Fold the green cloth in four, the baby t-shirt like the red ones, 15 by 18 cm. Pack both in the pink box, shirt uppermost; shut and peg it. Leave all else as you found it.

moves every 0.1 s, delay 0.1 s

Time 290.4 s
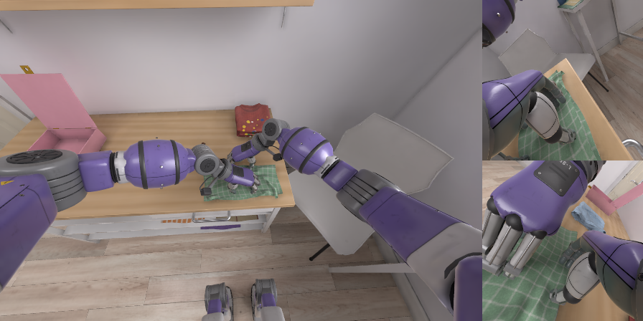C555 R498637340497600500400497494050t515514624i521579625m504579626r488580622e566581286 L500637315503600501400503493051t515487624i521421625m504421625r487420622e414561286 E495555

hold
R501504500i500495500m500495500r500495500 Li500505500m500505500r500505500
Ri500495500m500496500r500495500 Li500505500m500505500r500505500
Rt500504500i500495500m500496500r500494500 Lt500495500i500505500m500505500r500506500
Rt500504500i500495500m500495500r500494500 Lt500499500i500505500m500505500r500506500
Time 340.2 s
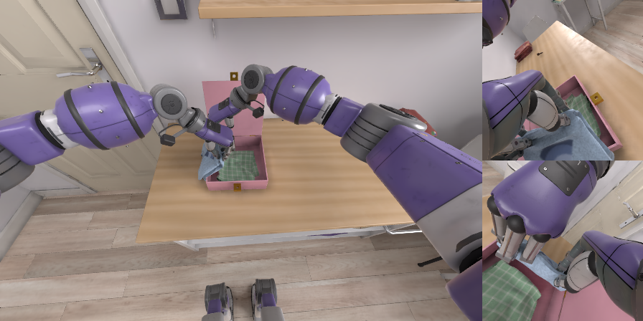C555 R483603354496600507400496495002t515535625i521552626m504552626r487547622e563554305 L484603329496600503400496496002t514463625i521447626m504446626r487451622e404546285 E495555

R517512501499500501500 L517511501
R517511501500500502500 L517511501499500502500
R517512501499500502500 L517512501499499502500
R518512502 L517512501499499502500
R516512502499500501500 L516512501499500501500
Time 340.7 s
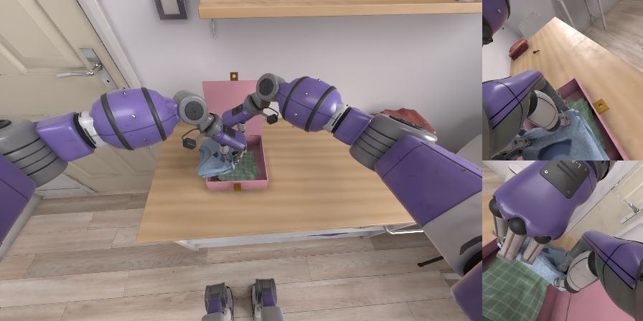C555 R492609354493600505400493495002t515535625i521552626m504552626r487547622e568558302 L493609330493600500400493495002t514463625i521447626m504446626r487451622e412549290 E495555

R515511501 L515512501e515503507
R514511501 L514511501
R513511501 L513509501500500501500
R512510501500500501500 L512510500
R511508501 L510509500
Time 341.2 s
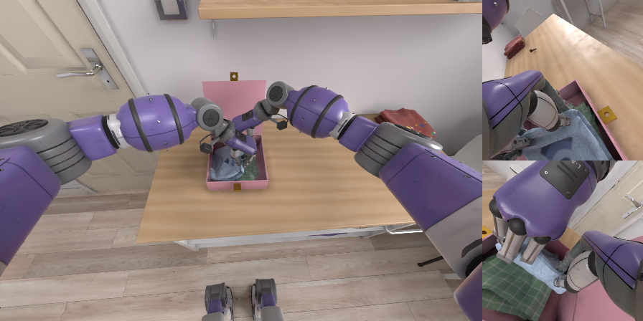C555 R499615355492600505400492495002t515535625i521552626m504552626r487547622e571560299 L500615330492600499400492496002t514463625i521447626m504446626r487451622e419551293 E495555

R510509501 L510509500
R509508501 L510508501
R508507501 L508507501
R505505500 L505504500
hold
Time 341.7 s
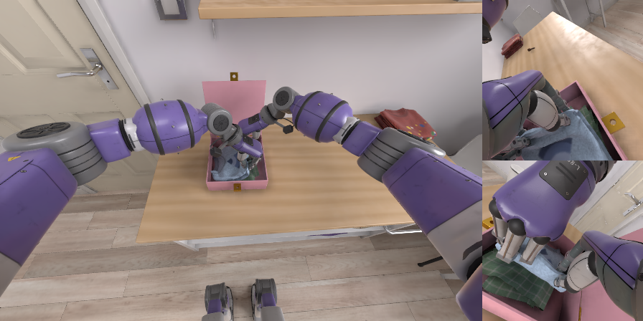C555 R503619355491600505400492495002t515535625i521552626m504552626r487547622e572562298 L504619330492600499400492496002t514463625i521447626m504446626r487451622e423553294 E495555

R500500500 L500500500500500501500
hold
hold
R502503500 L501503500500500499500
R503506500500500499500 L503506500500500498500
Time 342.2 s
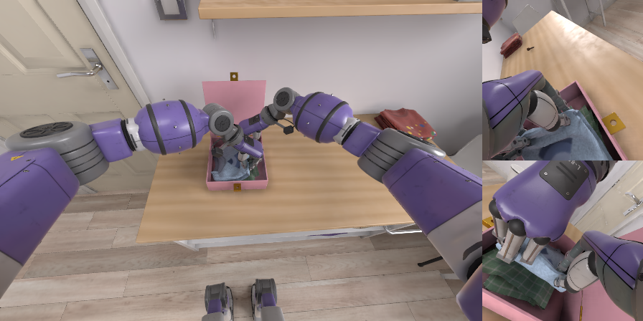C555 R503619355491600505400492495002t515535625i521552626m504552626r487547622e573562298 L505619330491600500400491496002t514463625i521447626m504446626r487451622e424554294 E495555

R504509501500500498500 L504509500500500497500
R504509501500500497500 L505509500501499497500
R505511500500500497500 L505510500501499497500
R505511500501500497500 L505512500500500497500
R505512501501500497500 L504512500
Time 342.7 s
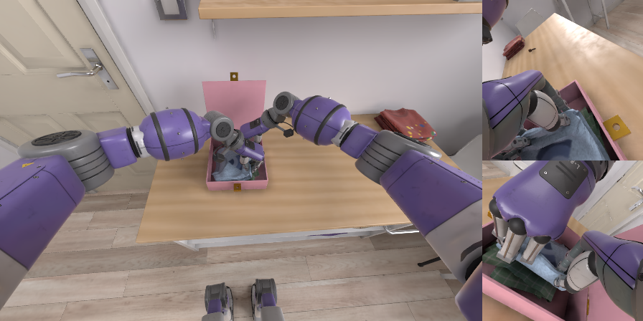C555 R506625355496600505400496495002t515535625i521552626m504552626r487547622e572563297 L507625331497600500400497495002t514463625i521447626m504446626r487451622e425558292 E495555

R504511501500500497500 L504511500500500498500
R503509500500500498500 L503509500500500498500
R502507500500500498500 L502508500500500498500
R502505500
L501502500
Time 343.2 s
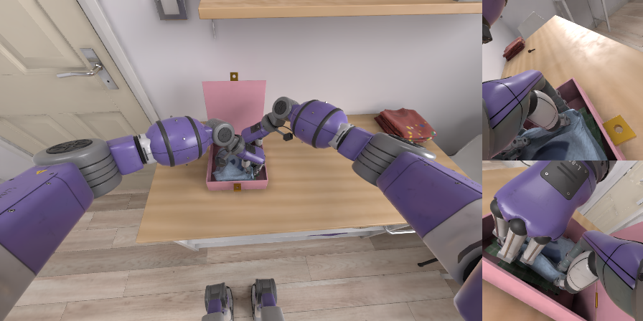C555 R508629355500600505400500495002t515535625i521552626m504552626r487547622e570564297 L509629330500600500400500495002t514463625i521447626m504446626r487451622e427561291 E495555

hold
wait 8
Rt505538481i498478489m501488493r500503500 Lt506463481i498522489m501510494r500499500
Rt502517493i499497498m500501497r500511501 Lt503484493i499506496m500499497r500491500
Rt500496499i500511499m499513499r500516501 Lt501505499i500488500m500489499r500484500
Rt500491500i500515500m498514499r500516500 Lt501511500i500486499m499488500r501488499
